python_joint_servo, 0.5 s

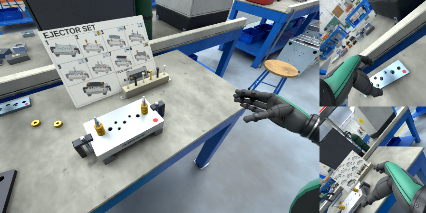R joints -30 16 52 135 100 -60 37, 355 -331 190, 43 88 -19, 88 -45 -13, 96, tips 15 -12 123, 21 106 124, 4 106 125, -13 107 122, -28 104 102. L joints 90 50 -89 49 75 -48 25, 686 483 74, 0 -1 -100, -94 -33 0, 82, tips 15 2 124, 24 -95 125, 6 -95 125, -10 -40 66, -21 -39 60. Torso joints 227. Base. Head -15 39. Camera 144 -22 477, 65 -20 -73, -26 -97 4
right.servo_j([-0.522, 0.280, 0.916, 2.363, 1.739, -1.041, 0.646])
right.gripper.move(0.096)
right.move_thumb(0.015, -0.012, 0.123)
right.move_index(0.021, 0.106, 0.124)
right.move_middle(0.004, 0.106, 0.125)
right.move_ring(-0.013, 0.107, 0.122)
right.move_little(-0.028, 0.104, 0.102)
left.servo_j([1.565, 0.878, -1.551, 0.855, 1.314, -0.831, 0.430])
left.gripper.move(0.082)
left.move_thumb(0.015, 0.002, 0.124)
left.move_index(0.024, -0.095, 0.125)
left.move_middle(0.006, -0.095, 0.125)
left.move_ring(-0.010, -0.040, 0.066)
left.move_little(-0.021, -0.039, 0.060)
torso.move(0.227)
base.move(0.000, 0.000, 0.000)
head.move(-0.261, 0.682)

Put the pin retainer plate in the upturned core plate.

right.servo_j([-0.522, 0.279, 0.913, 2.360, 1.738, -1.040, 0.643])
left.servo_j([1.530, 0.847, -1.602, 0.808, 1.347, -0.758, 0.432])
torso.move(0.228)
head.move(-0.261, 0.680)
